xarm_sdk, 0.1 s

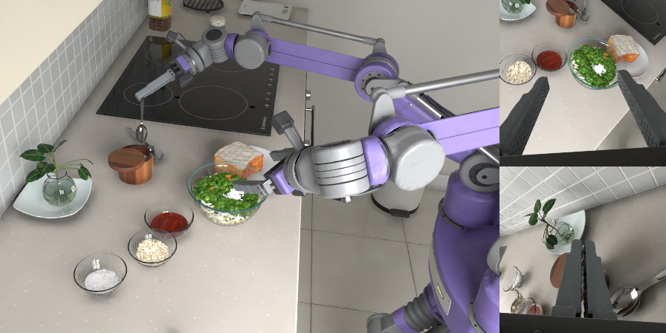R 820 -189 166, 69 60 -40, 19 -68 -71, 2. L 500 212 275, 48 -67 -57, -63 -71 30, 80. Camera 486 978 833, 3 -81 -58, -99 -10 9
right.set_servo_cartesian([819.5, -189.0, 165.8, -119.5, -35.8, -30.7])
right.set_gripper_position(25)
left.set_servo_cartesian([499.9, 212.1, 274.8, 152.2, -49.6, -19.6])
left.set_gripper_position(850)

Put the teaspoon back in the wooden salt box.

right.set_servo_cartesian([821.5, -186.7, 153.7, -118.6, -35.1, -31.3])
right.set_gripper_position(0)
left.set_servo_cartesian([500.0, 212.1, 274.7, 152.2, -49.6, -19.6])
